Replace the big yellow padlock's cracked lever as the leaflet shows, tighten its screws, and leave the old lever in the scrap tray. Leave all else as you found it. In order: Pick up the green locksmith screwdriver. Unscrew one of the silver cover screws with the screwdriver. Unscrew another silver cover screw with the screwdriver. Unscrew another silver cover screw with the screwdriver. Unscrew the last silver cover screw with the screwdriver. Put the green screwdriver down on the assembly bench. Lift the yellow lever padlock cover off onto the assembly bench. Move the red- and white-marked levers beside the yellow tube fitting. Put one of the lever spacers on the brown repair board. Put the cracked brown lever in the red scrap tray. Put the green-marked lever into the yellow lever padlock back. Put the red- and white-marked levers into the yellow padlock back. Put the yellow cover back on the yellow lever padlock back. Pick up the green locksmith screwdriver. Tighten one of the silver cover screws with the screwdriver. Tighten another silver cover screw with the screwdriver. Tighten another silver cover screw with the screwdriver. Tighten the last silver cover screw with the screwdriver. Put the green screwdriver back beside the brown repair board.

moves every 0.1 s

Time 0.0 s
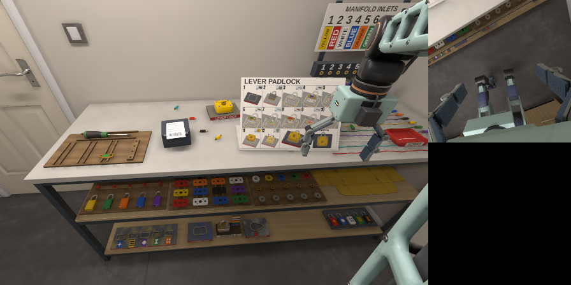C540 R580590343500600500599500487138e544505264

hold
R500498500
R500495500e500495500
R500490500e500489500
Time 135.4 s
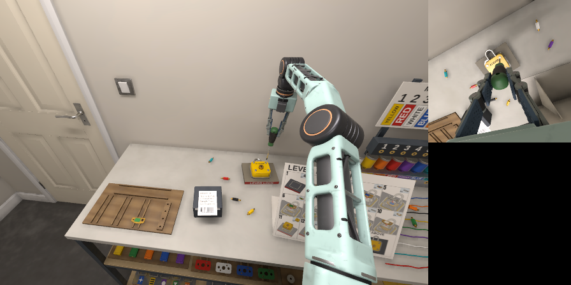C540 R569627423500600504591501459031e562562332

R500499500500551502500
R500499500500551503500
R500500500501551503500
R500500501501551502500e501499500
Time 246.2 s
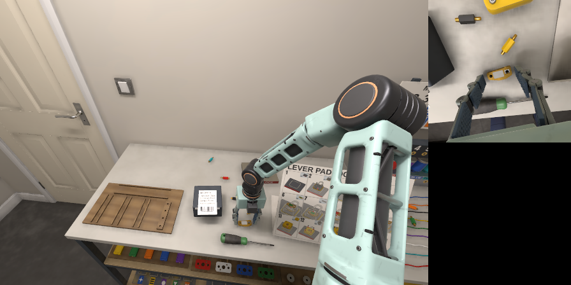C540 R533687352499600499600501501066e567541319

R500514500
R500508500
hold
R500501500
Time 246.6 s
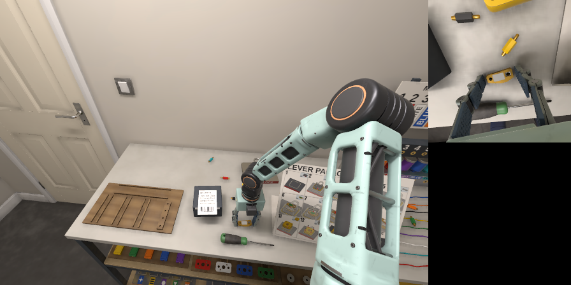C540 R533689352500600500600500501066e566544321

hold
R500501500500499500481
hold
R500501501500500500500
hold
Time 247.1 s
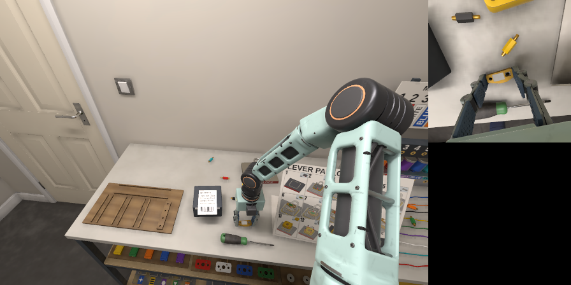C540 R533689352500600500600500502054e565543321

hold
hold
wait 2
R501491502
R502479506
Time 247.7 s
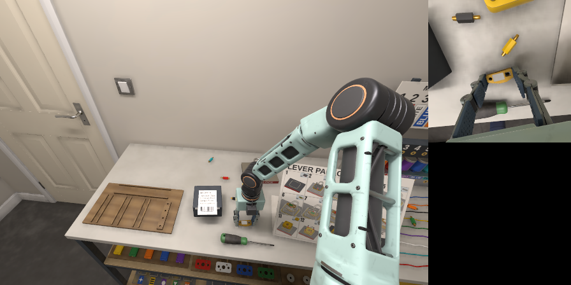C540 R533689352500600500600500502054e566542320

R504468514e515488484
R506461523e517490483
R509462531e515494487
R511468537e512500494
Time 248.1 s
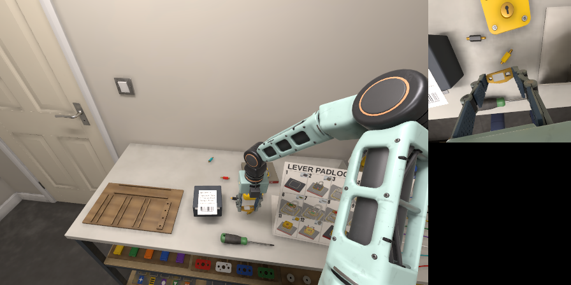C540 R536672362500600500600500502054e572538314

R514478543e509510504
R516487548e507518511
R516494550e504523516
R516498549e501526518
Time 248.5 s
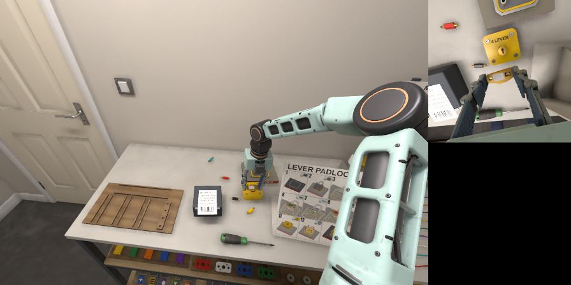C540 R543665381500600499600500502054e575545318

R518499550e499528519
R519500550e497530519
R521500548
R523501548
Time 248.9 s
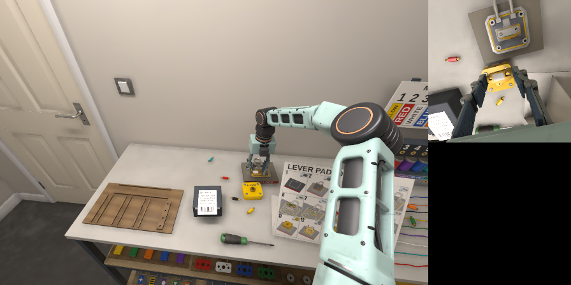C540 R552665403499600498600501502054e574559327

R524502547502501499500
R522505541
R515513527
R506520511
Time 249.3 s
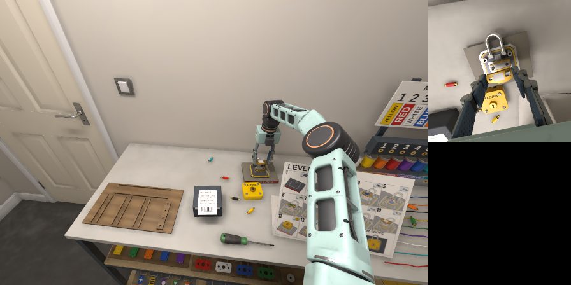C540 R561668419499600499600501501054e567576335

R501514503
hold
hold
hold
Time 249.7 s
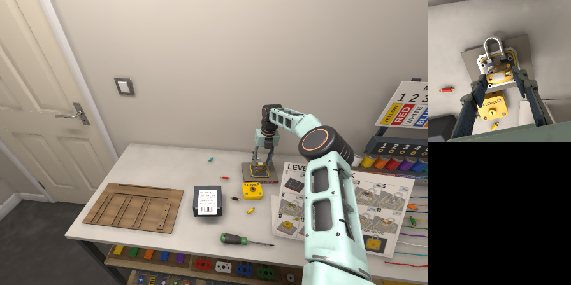C540 R561672420500600500600500501054e567577335

hold
R500505500
R500510499
R500512500
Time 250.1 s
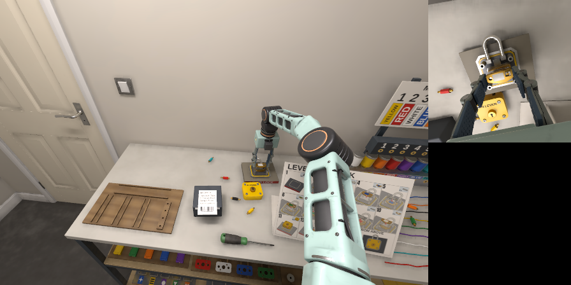C540 R561675419500600500600500501054e567579336

R500509500
R500508500
R500507500
R500504500
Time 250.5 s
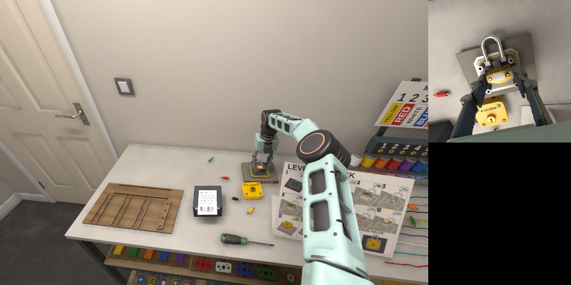C540 R561678419500600500600500501054e567581336

hold
hold
R500500500500500501511
hold
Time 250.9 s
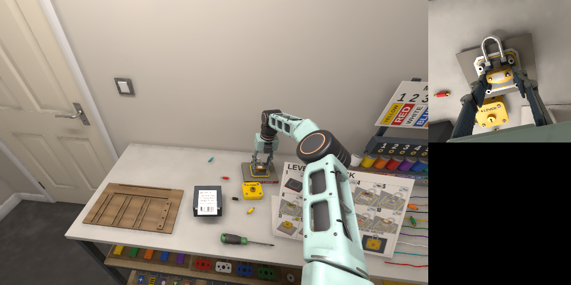C540 R561678420500600500600500501056e567581336

hold
hold
hold
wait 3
R500491500
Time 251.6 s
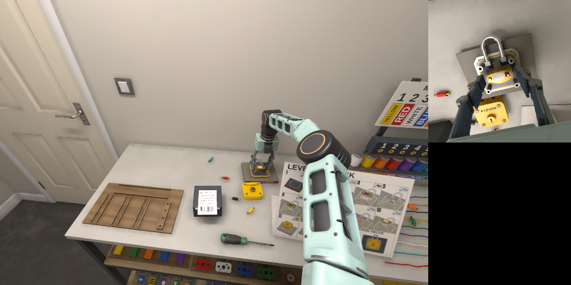C540 R561678419499600500600501501065e567581336

R499481498500500500504
R495472489e511474491
R490472479500500500518
R486480469
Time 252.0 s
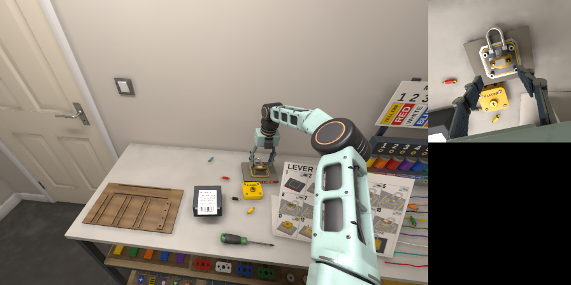C540 R558667413500600501600500501081e571570332

R482491460499499500523
R481499457
R481505458499500500512e507474484
R484515464
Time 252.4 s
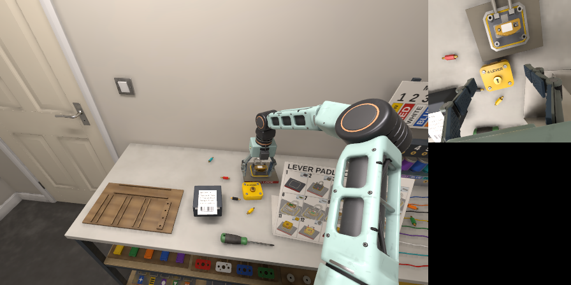C540 R550667396501600501600499502102e575554324

R488525474
R493527485
R496522494
R499512499
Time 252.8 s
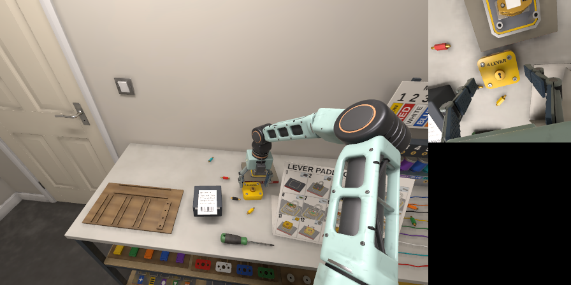C540 R547677390500600500600500502102e575555324

hold
hold
R500500500
R500501500
R501507501500499500500
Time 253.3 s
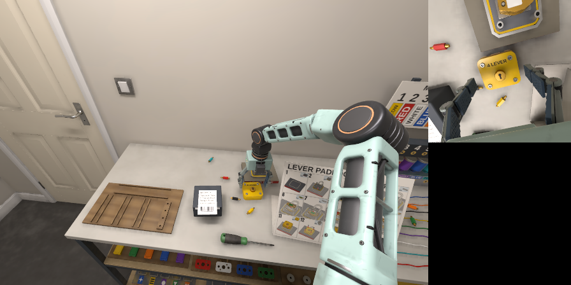C540 R547678390500600500600500502102e575556325

R501512501
R500514501
R500514500
R500513500
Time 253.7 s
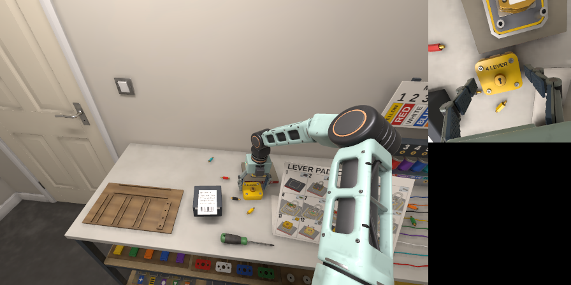C540 R547683390500600500600500502102e574560327

R500511500
R500507500
hold
hold
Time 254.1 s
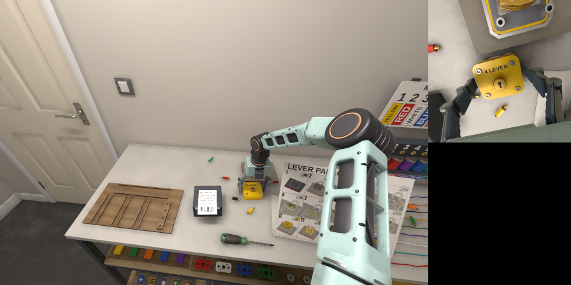C540 R547687390500600500600500502102e574561328

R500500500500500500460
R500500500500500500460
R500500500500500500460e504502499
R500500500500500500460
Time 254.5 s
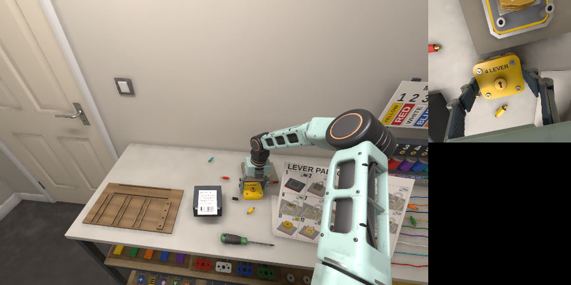C540 R547687390500600500600500503087e575562327

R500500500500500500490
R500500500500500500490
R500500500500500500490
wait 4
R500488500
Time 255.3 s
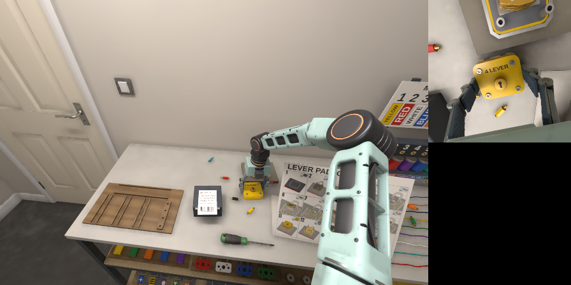C540 R547686390500600500600500503087e575562327

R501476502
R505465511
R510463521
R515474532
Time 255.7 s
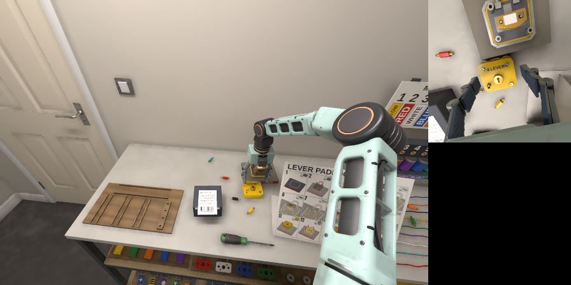C540 R550672397500600500600500503088e575557325

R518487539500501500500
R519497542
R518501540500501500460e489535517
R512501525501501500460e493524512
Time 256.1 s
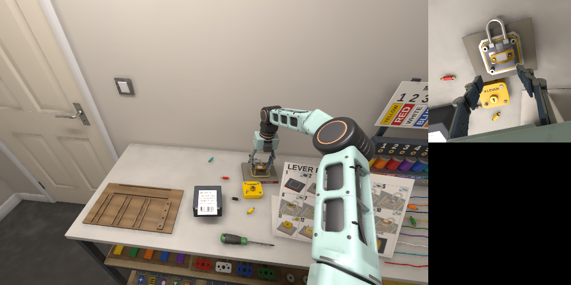C540 R558670413499600499600501501070e571569331

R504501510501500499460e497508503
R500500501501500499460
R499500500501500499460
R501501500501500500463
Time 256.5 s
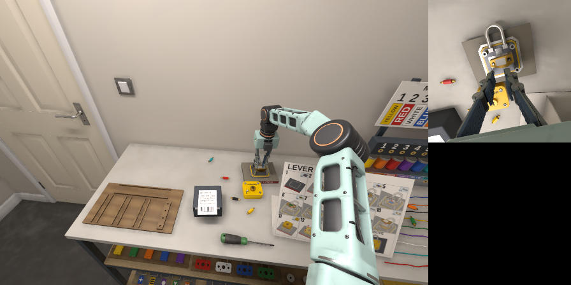C540 R558670414500600500600500501015e571571332

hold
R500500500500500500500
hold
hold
